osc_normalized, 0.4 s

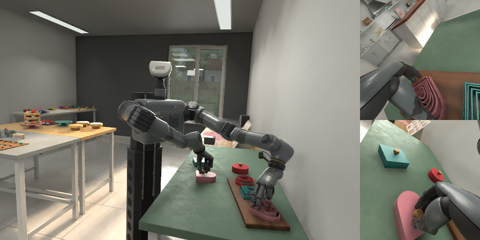R 306 137 56, -2 -1 -100, -1 100 -1, 19, tips 17 28 124, 25 63 125, 6 63 125, -13 40 67. L 694 92 67, 1 0 -100, -8 100 0, 90, tips 16 6 124, 28 -100 124, 6 -101 124, -14 -43 57. Base. Camera 1103 -687 481, -77 62 -13, 62 78 5

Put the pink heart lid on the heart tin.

[0.002, 0.002, 0.012, 0.000, 0.000, 0.000, 0.99, 0.006, 0.094, -0.029, -0.008, -0.051, -0.018, 0.000, -0.041, -0.023, 0.000, -0.002, -0.022, -0.395, 0.395, 0.105, 0.006, -0.007, -0.233, -0.99, 0.005, 0.024, -0.007, 0.002, -0.017, 0.000, 0.000, -0.010, 0.000, -0.001, 0.014, 0.053, 0.000, 0.000, 0.000]
